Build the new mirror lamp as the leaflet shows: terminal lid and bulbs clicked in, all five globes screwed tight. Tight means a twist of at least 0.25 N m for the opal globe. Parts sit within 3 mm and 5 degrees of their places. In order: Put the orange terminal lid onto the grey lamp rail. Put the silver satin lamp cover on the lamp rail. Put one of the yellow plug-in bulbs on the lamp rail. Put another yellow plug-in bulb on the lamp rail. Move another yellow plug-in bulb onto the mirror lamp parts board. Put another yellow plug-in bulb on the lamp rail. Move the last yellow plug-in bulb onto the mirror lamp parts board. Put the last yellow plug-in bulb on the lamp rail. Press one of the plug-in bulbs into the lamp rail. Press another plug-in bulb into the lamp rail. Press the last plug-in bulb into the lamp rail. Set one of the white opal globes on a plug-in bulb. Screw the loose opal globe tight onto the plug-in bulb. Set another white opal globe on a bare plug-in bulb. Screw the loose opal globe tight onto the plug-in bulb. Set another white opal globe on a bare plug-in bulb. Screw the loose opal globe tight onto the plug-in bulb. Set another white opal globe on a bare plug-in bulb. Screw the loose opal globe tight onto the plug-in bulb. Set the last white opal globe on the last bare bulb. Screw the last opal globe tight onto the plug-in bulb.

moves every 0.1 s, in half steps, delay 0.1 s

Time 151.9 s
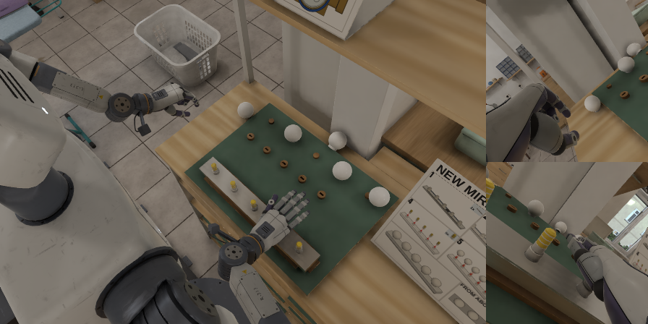C558 R498744355533588534562452562030t555604575i527643597m504653602r483645597l460623585e506691252 L435714439541588524424547455014t515473624i515432625m506456574r490460566l479461559e334630420

R500534497
hold
hold
R501510496e501500501
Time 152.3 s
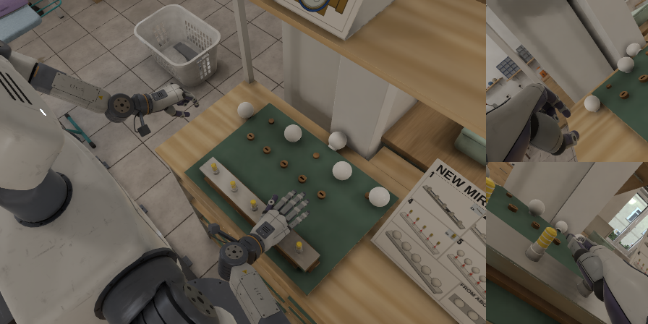C558 R497745355532588534562453563030t555604575i527643597m504653602r483645597l460623585e506691252 L435714439541588524424547455014t515473624i515432625m506456574r490460566l479461559e334630419

R503484494e508494497
R512458489501502496500e515486487
R524442479503504497500e521476473
R543458453501506499500e529462453
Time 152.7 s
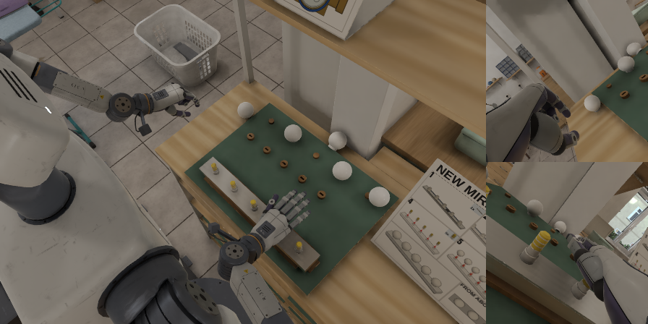C558 R498742354532589533562454563030t555604575i527643597m504653602r483645597l460623585e508690251 L435715439540588523424547455014t515473624i515432625m506456574r490460566l479461559e334630420

R558484433501506499500e531454439
R558508436501506499500
R547522451500504500500
R527534473
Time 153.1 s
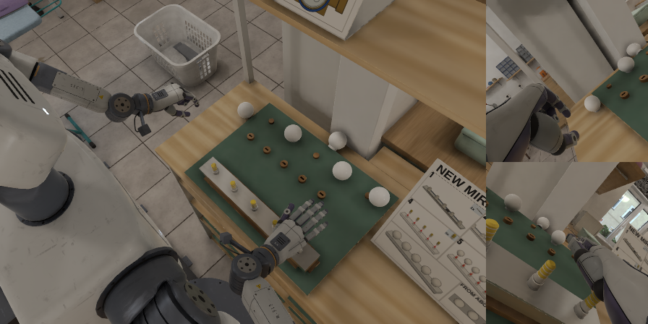C558 R509736342535588532565453560030t555604575i527643597m504653602r483645597l460623585e514682240 L435714439541588523424547455014t515473624i515432625m506456574r490460566l479461559e334630420

R510542492
R500540500
R499534501
R500530500
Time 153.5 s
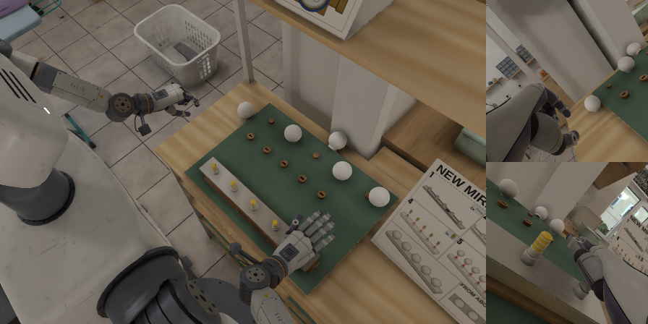C558 R512744338535588532565453560030t555604575i527643597m504653602r483645597l460623585e513681238 L435715439541588523424547455014t515473624i515432625m506456574r490460566l479461559e334630420

R498534496e496508510
R500536494
hold
hold
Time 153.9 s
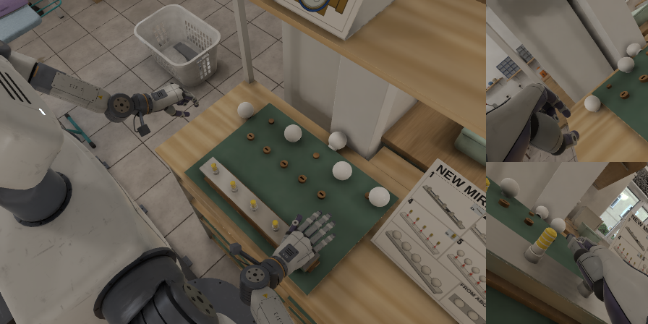C558 R512745339535588532565452559030t555604575i527643597m504653602r483645597l460623585e513681239 L434714439541588524424547455014t515473624i515432625m506456574r490460566l479461559e334630419

hold
hold
Lt500504501i500495502m500500505
Lt499516502i501483503m499499521
Lt500529501i504472501m498478542
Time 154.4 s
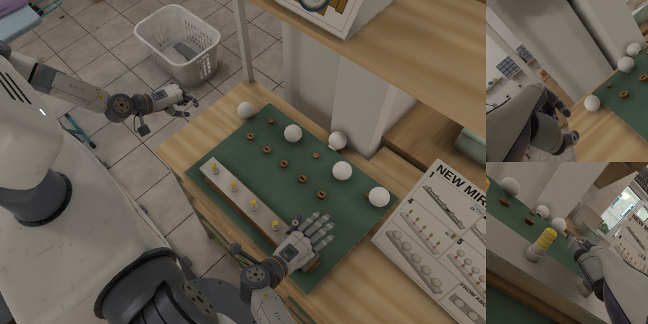C558 R512745339534588532565453560030t555604575i527643597m504653602r483645597l460623585e513681239 L434715439541588524424547455015t515473625i515431626m506456575r490460566l479461559e334630420

Lt500533498i505471498m498448545
Lt500525497i506478496m501445529
Li505489497m502458509
Lm502480500
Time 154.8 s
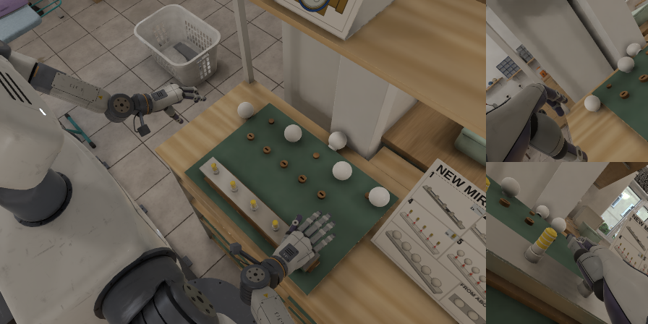C558 R512745339534588532565453560030t555604575i527643597m504653602r483645597l460623585e513681239 L434714439541588524424547455086t515507624i520399626m504413625r490460566l479461559e334630420

hold
hold
hold
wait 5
R501510496 L525508509502500504500t500490501i500508501m500506500
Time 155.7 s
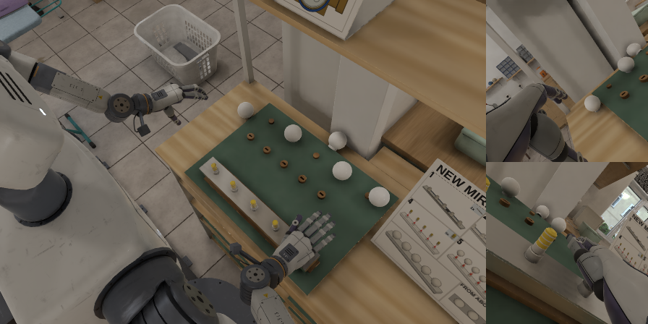C558 R512745339534588532565453560030t555604575i527643597m504653602r483645597l460623585e513681239 L434714439541588524424547455096t515512623i524394624m506393625r490460566l479461559e334630420

R501484496 L546514515503500506500t500484501i500516501m500512500
R511454494 L569518522503500508500t500486501m500512500e530564508
R522432488503498497500 L578520524505500510500i500505500m500511500
R544434470501494499500 L588520525506502511500i500502500m500505500
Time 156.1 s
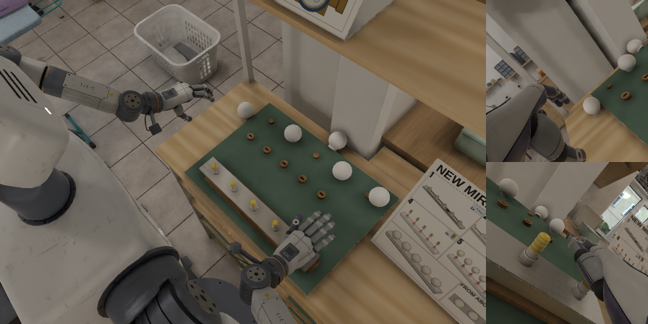C558 R513740338534589531565454560030t555604575i527643597m504653602r483645597l460623585e514680237 L443717442537589525422545456077t515498624i523409625m506404625r490460566l479461559e337639420

R569448454503490500500e543410444 L589524524508502512500t500498500m501500500
R581456446503488500500 L588522525508502512500t500499500m500502500
R584458443500488500500 L580522524506500511500
R579458445500488500500 L562516518503500508500
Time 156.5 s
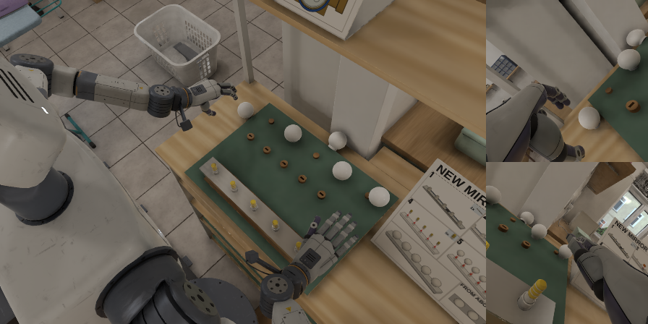C558 R525728329533588534561453564030t555604575i527643597m504653602r483645597l460623585e522662226 L461722447530591529418540459072t515496624i523410625m507408625r490460566l479461559e351653424

R579458445500488500500 L540512512503500506500
R575458447500488500500 L519506506
R571462451500488500500
R560470460500490500500
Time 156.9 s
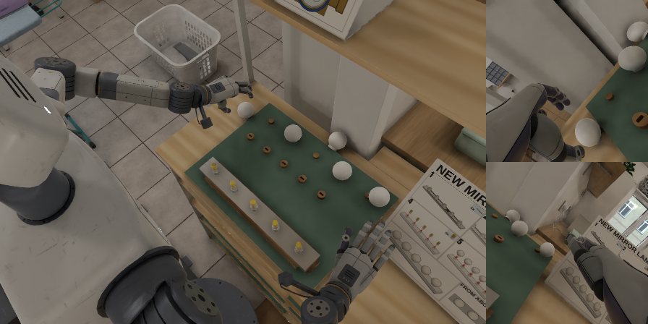C558 R540720319530588536556453568030t555604575i527643597m504653602r483645597l460623585e524642215 L470724450526592530416537460070t515496624i523410625m506410625r490460566l479461559e360658426

R541480472
R521490486500498500500
R507498495
hold
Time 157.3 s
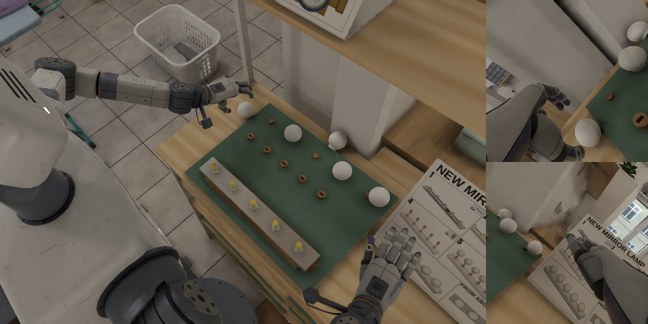C558 R551715312528588538552453572030t555604575i527643597m504653602r483645597l460623585e523631212 L470724450526591531416537460070t515496624i523410625m506411625r490460566l479461559e360658425

hold
hold
hold
L505508507490500508500
L512516514482500516500
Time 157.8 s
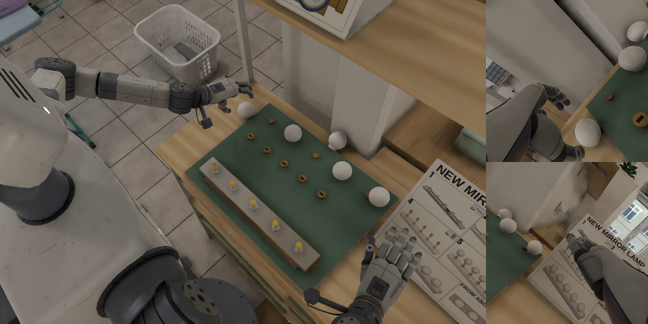C558 R551715312528588538552453572030t555604575i527643597m504653602r483645597l460623585e523632212 L470725450526592530416537460070t515496624i523410625m506411625r490460566l479461559e360658425

L516518518476500521500
L516522518474502523500e553464531
L515520519474502523500
L514520518476500521500
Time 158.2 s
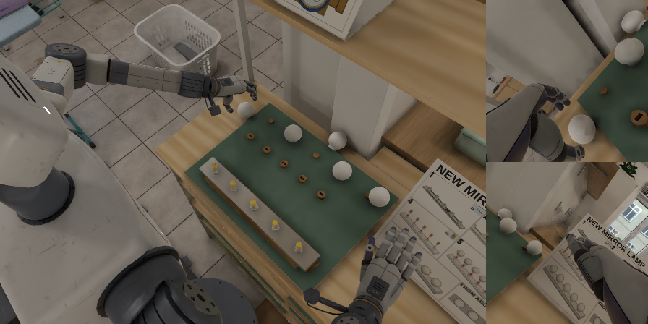C558 R551715312528588538552453572030t555604575i527643597m504653602r483645597l460623585e523632212 L473729454511598514412516456070t515496624i523410625m506411625r490460566l479461559e369653431

L512530514480500517500
L508540510485500511500
L504542504492498506500
L500536500
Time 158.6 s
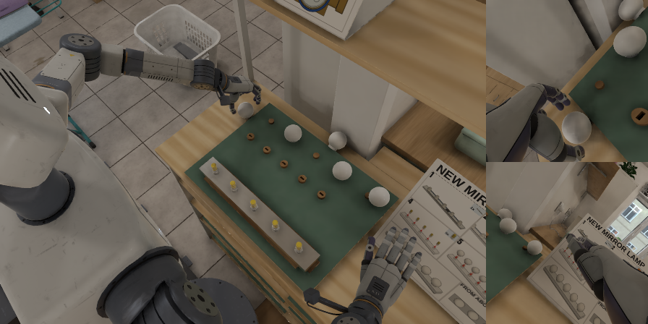C558 R551715312528588538552453572030t555604575i527643597m504653602r483645597l460623585e523632212 L475736456501600501411501455070t515496624i523410625m506411625r490460566l479461559e379650434

L499524499
hold
hold
R500500500 Lt500493500i500506500m500506500
Lt500487500i500512500m500512500
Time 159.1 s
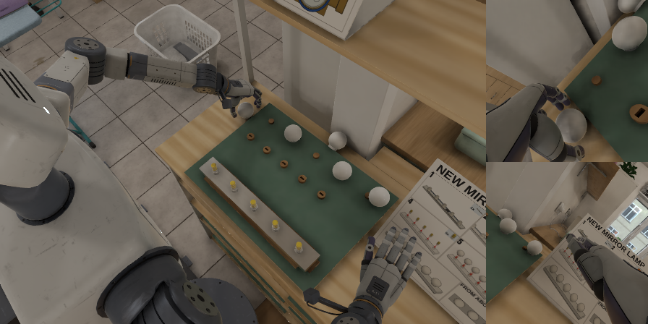C558 R551715312528588538552453572030t555604575i527643597m504653602r483645597l460623585e523632212 L475740456500600500411500454070t515496624i523410625m506411625r490460566l479461559e381652433

Li500512500m500512500
Lt500489500i500512500m500512500
Lt500499500i500501500m500501500
Lt501492499i500502500m500501499r500500498l500499498
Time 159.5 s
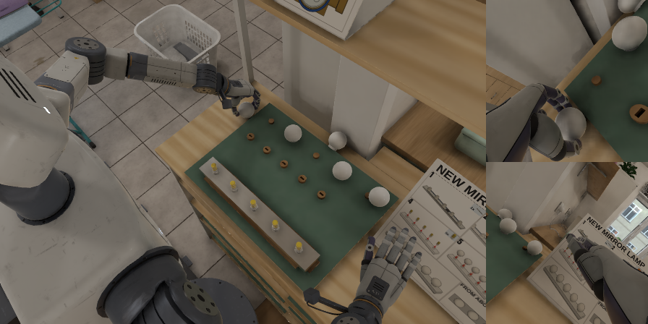C558 R551715312528588538552453572030t555604575i527643597m504653602r483645597l460623585e523632212 L475740456500600500411500454049t515486624i524422625m506422626r490460566l479461559e381652433

Lt502485498i499504499m500503498r500500497l501500497
Lt501485498i499506499m500505498l501499497
L501498499t501484498i499510499m500509499r500500497l501499497
L501482499m500509499r500500497
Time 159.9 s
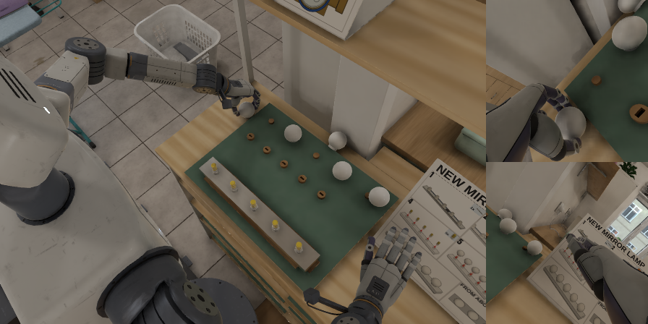C558 R551715312528588538552453572030t555604575i527643597m504653602r483645597l460623585e523632212 L475740456500600500411500454048t515484624i524421625m506422625r490460563l479461557e381652433

L500466500l500500498
L499460501r500500497l500500498
L500466500
L501480499m500507498r500499497l500499498
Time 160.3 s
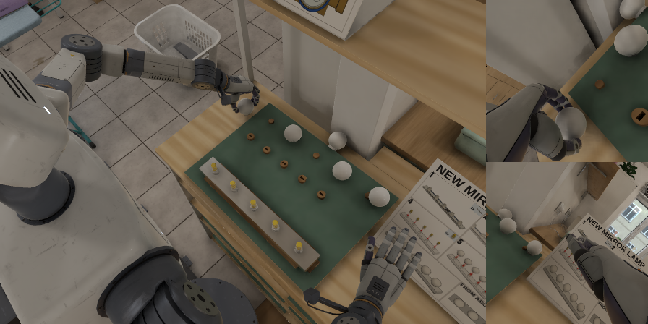C558 R551715312528588538552453572030t555604575i527643597m504653602r483645597l460623585e523632212 L475734456500600500411500454047t515484624i524422626m506423625r490460560l479460554e379650434

L500494500
hold
Lr499499499l500499499
L498500496
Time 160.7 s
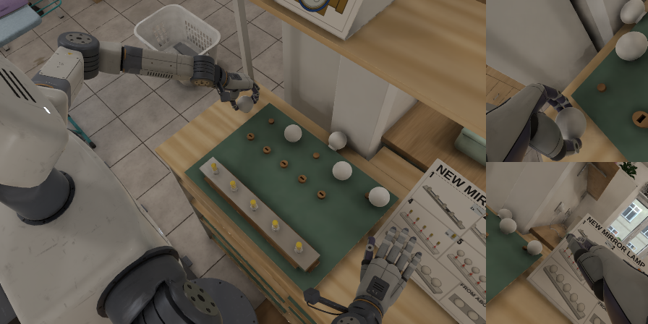C558 R551715312528588538552453572030t555604575i527643597m504653602r483645597l460623585e523632212 L475732456500600500411500454047t515484624i524422626m506423625r490459557l479459552e379649434

L492494476500498500500
L481486453500496500500r500499499l500500499e474494498
L472478426500492500500
L466474410500488500500
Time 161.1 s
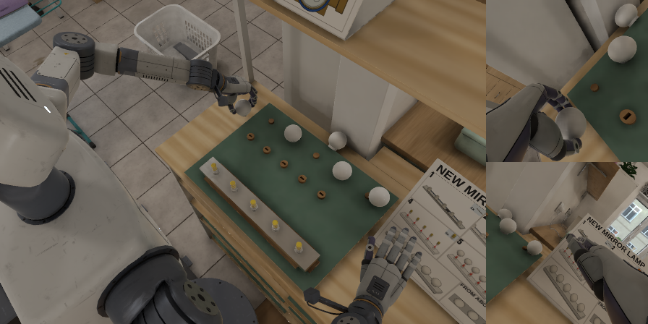C558 R551715312528588538552453572030t555604575i527643597m504653602r483645597l460623585e523632212 L472730449500600500412500452047t515484624i524422626m506423625r490458556l478458551e376648434

L463472401500488500500
L463470401499488501500
L463470401499488501500
L463472401500488500500e481504494
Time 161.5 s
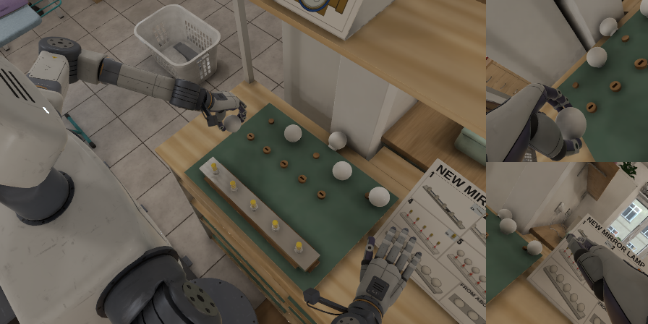C558 R551715312528588538552453572030t555604575i527643597m504653602r483645597l460623585e523632212 L464724428500600500417500444047t515484624i524422626m506423625r490458556l478458551e367649432

L462472399500488500500e491508495
L462472399499488501500e500516494
L463474404499488501500e507522493
L467478414499490501500
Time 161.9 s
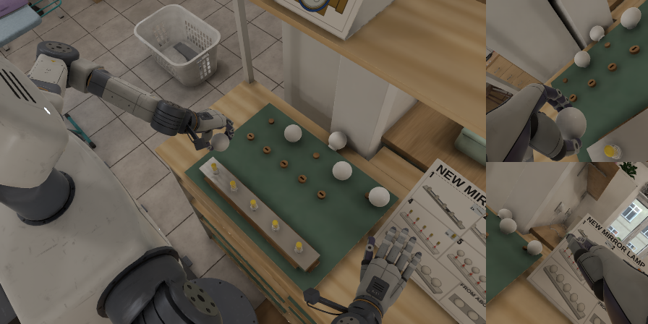C558 R551715312528588538552453572030t555604575i527643597m504653602r483645597l460623585e523632212 L456717407501600501423501437047t515484624i524422626m506423625r490458556l478458551e364651430

L477490436499494501500
L485502460499496501500
L495514482
L498524493
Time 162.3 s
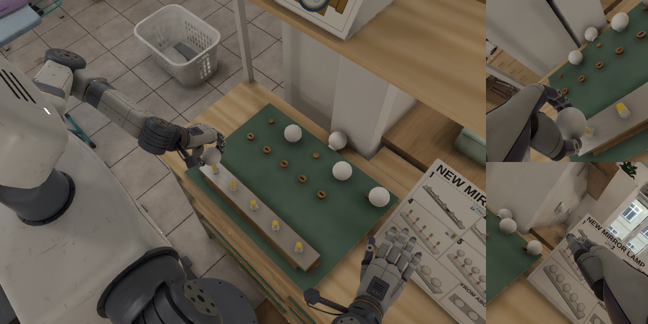C558 R551715312528588538552453572030t555604575i527643597m504653602r483645597l460623585e523632212 L451716395501600500426501433047t515484624i524422626m506423625r490458556l478458551e366656429

L500534500
L500540500
L500536500
L500530500
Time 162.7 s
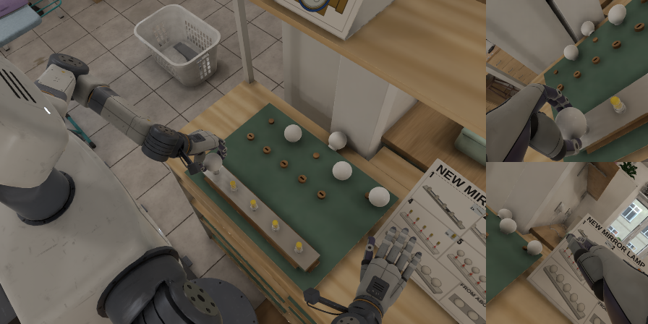C558 R551715312528588538552453572030t555604575i527643597m504653602r483645597l460623585e523632212 L451723395500600500426500433047t515484624i524422626m506423625r490458556l478458551e366659427

L500524500
L500520500
L500512500
hold
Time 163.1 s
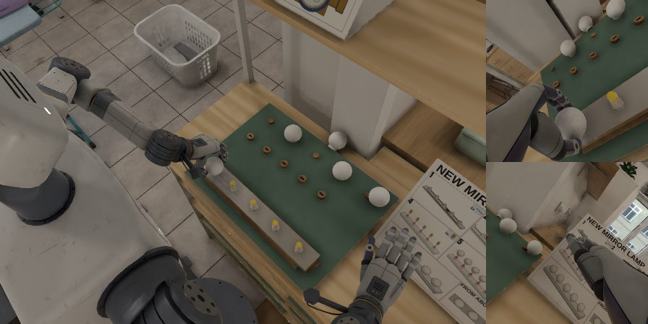C558 R551715312528588538552453572030t555604575i527643597m504653602r483645597l460623585e523632212 L451727395500600500426500433047t515484624i524422626m506423625r490458556l478458551e366661426

hold
L501502499500528500500e488474511
L500502500500558500500
L500502500500584500500
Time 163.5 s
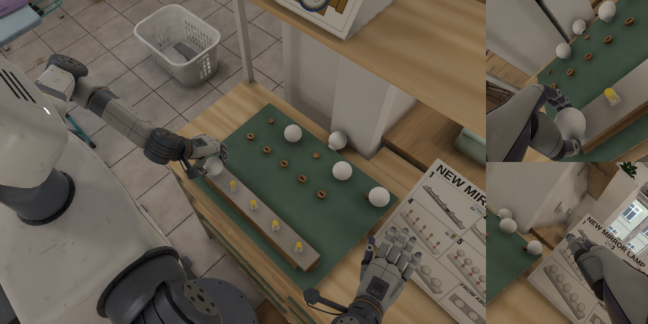C558 R551715312528588538552453572030t555604575i527643597m504653602r483645597l460623585e523632212 L451728395500600500418500443047t514484624i523423626m506423625r490458556l478458551e365659427

L500502500500598500500
L500502500500596500500e495432523
L500502500497588500500
L500502500497578500500
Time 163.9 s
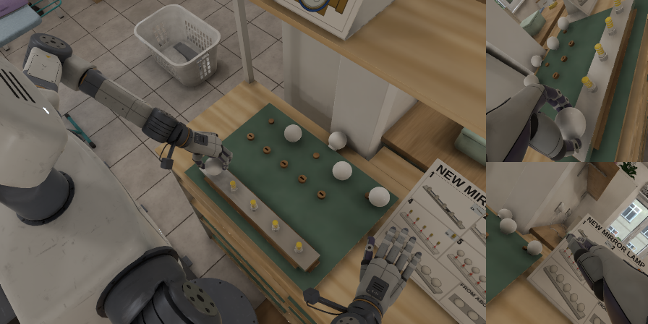C558 R551715312528588538552453572030t555604575i527643597m504653602r483645597l460623585e523632212 L451728395500600501400500506047t514484624i523422626m506423625r490458556l478458551e361646431

L499502499499566499500
L500502497499558499500
L500502500500548500500
L500502503501540501500e569446516
